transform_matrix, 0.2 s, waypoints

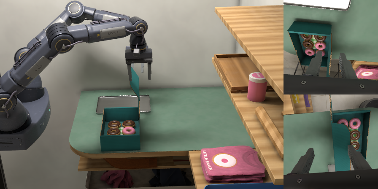R 613 -70 328, 2 0 -100, -100 0 -2, 70. L 605 204 247, 0 -43 -90, 100 1 0, 35. Base. Camera 605 -1616 1000, 1 90 -44, 100 -2 -2
right matrix: 0.003 -1.000 0.020 0.613 -1.000 -0.003 0.003 -0.070 -0.003 -0.020 -1.000 0.328; gripper: 0.070
left matrix: -0.008 1.000 0.003 0.605 0.904 0.009 -0.428 0.204 -0.428 -0.001 -0.904 0.247; gripper: 0.035
base: 0.000 0.000 0.000

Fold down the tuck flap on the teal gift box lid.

right matrix: 0.002 -1.000 0.020 0.613 -1.000 -0.002 0.003 -0.070 -0.003 -0.020 -1.000 0.318
left matrix: -0.011 1.000 0.005 0.605 0.905 0.012 -0.426 0.204 -0.426 -0.001 -0.905 0.247
